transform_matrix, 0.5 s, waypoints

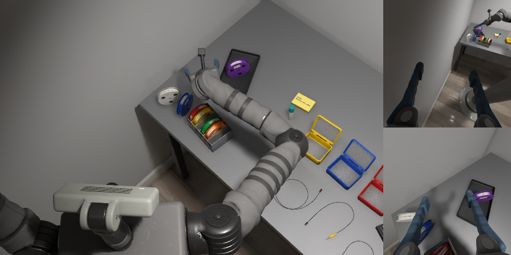R 726 -221 152, 75 7 -66, 17 -98 9, 100. L 165 507 361, 76 -39 -52, -51 -86 -10, 124. Camera -296 -277 1594, 47 7 -88, -6 -99 -11
right matrix: 0.645 0.166 0.746 0.726 0.177 -0.982 0.066 -0.221 0.743 0.089 -0.663 0.152; gripper: 0.100
left matrix: 0.408 -0.506 0.760 0.165 -0.341 -0.857 -0.387 0.507 0.847 -0.101 -0.522 0.361; gripper: 0.124

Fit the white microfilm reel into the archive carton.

right matrix: 0.659 0.162 0.735 0.676 0.254 -0.967 -0.014 -0.064 0.708 0.196 -0.678 0.144
left matrix: 0.407 -0.506 0.760 0.165 -0.341 -0.857 -0.388 0.507 0.848 -0.101 -0.521 0.361
